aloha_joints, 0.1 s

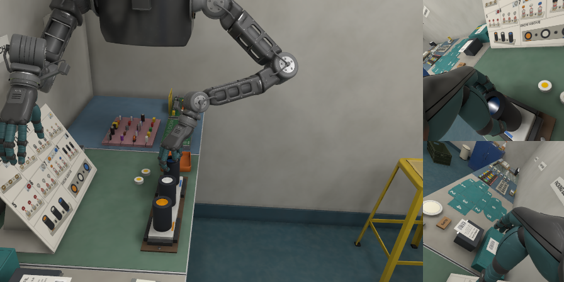R joints 45 12 -24 85 14 -88 22, 679 -162 1163, 0 0 -100, 100 0 0, 96, tips 15 -12 123, 21 106 124, 4 106 125, -13 107 122. L joints 11 54 -57 125 16 -50 36, 356 131 934, -1 -1 -100, -83 55 0, 49, tips 16 -14 124, 25 -78 126, 6 -78 126, -11 -43 56. Torso joints 528. Base. Camera 1442 264 1626, -88 0 -48, -3 100 5
[0.188, 0.950, -0.992, 2.188, 0.286, -0.877, 0.636, 0.51, 0.016, -0.014, 0.124, 0.025, -0.078, 0.126, 0.006, -0.078, 0.126, -0.011, -0.043, 0.056, 0.791, 0.208, -0.421, 1.480, 0.249, -1.531, 0.389, 1.00, 0.015, -0.012, 0.123, 0.021, 0.106, 0.124, 0.004, 0.106, 0.125, -0.013, 0.107, 0.122, 0.528, 0.000, 0.000, 0.000]

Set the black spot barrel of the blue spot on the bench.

[0.031, 0.774, -0.896, 2.215, -0.054, -1.204, 1.024, 0.35, 0.017, -0.032, 0.122, 0.023, -0.068, 0.124, 0.006, -0.068, 0.124, -0.011, -0.043, 0.055, 0.790, 0.209, -0.421, 1.481, 0.249, -1.531, 0.390, 1.00, 0.015, -0.012, 0.123, 0.021, 0.106, 0.124, 0.004, 0.106, 0.125, -0.013, 0.107, 0.122, 0.528, 0.000, 0.000, 0.000]
